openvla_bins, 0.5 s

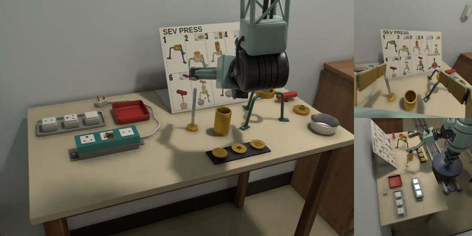R 148 -124 994, -6 -8 99, 100 5 7, 176. Camera 589, 4 -85 -52

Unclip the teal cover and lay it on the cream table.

111 116 113 133 133 148 238
